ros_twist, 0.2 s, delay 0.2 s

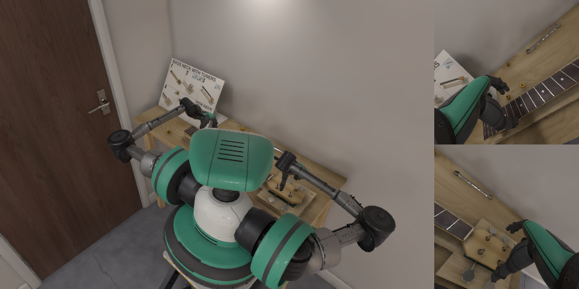R 446 -5 969, 0 0 -100, 100 0 0, 96, tips 15 -11 123, 23 105 124, 6 105 125, -10 40 67, -21 39 59. L 450 467 976, -1 0 -100, -100 2 1, 63, tips 15 -8 125, 24 -86 125, 7 -86 125, -10 -40 66, -22 -39 59. Base. Camera -373 -349 1890, 56 51 -65, 67 -74 0

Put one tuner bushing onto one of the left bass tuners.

right_twist: {linear: {x: -0.009, y: -0.181, z: 0.052}, angular: {x: 0.00, y: 0.00, z: 0.00}}
right_gripper: {position: 0.096}
right_thumb: {thumb_x: 0.000, thumb_y: 0.000, thumb_z: 0.000}
right_index: {index_x: 0.000, index_y: 0.000, index_z: 0.000}
right_middle: {middle_x: 0.000, middle_y: 0.000, middle_z: 0.000}
right_ring: {ring_x: 0.000, ring_y: 0.000, ring_z: 0.000}
right_little: {little_x: 0.000, little_y: 0.000, little_z: 0.000}
left_twist: {linear: {x: 0.032, y: -0.011, z: -0.003}, angular: {x: 0.00, y: 0.00, z: -0.42}}
left_gripper: {position: 0.051}
left_thumb: {thumb_x: 0.000, thumb_y: -0.040, thumb_z: 0.000}
left_index: {index_x: 0.000, index_y: 0.043, index_z: 0.000}
left_middle: {middle_x: 0.000, middle_y: 0.043, middle_z: 0.000}
left_ring: {ring_x: 0.000, ring_y: 0.000, ring_z: 0.000}
left_little: {little_x: 0.000, little_y: 0.000, little_z: 0.000}
cmd_vel: {linear: {x: 0.000, y: 0.000}, angular: {z: 0.00}}
